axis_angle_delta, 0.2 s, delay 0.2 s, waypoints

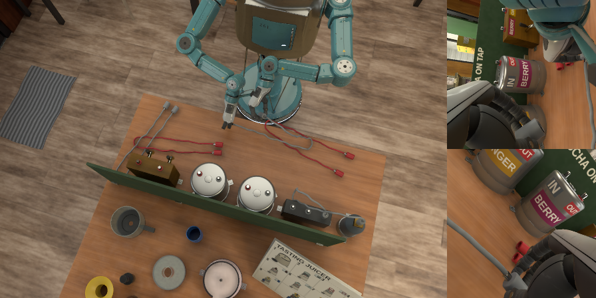R 550 -97 851, 5 -9 -99, 100 -1 5, 17, tips 15 29 124, 21 61 125, 1 61 125. L 535 54 1002, 32 44 -84, -82 58 0, 17, tips 16 -31 124, 22 -64 125, 5 -64 125. Base. Camera 1174 137 2409, -30 -13 -94, -28 96 -5

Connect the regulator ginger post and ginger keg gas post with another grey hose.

right position: -0.4 1.0 3.8; rotation: 0.86 -0.35 -0.37 17.5; gripper: 0.3; thumb: 0.7 4.8 -2.9; index: -0.2 -3.2 -1.7; middle: 0.3 -1.8 -0.9
left position: 0.0 0.0 0.0; rotation: 0.77 -0.64 -0.06 0.1; gripper: 0.3; thumb: 0.7 -4.7 -2.9; index: -0.2 3.4 -1.7; middle: 0.0 1.7 -0.8
base: 0.0 0.1 0.0
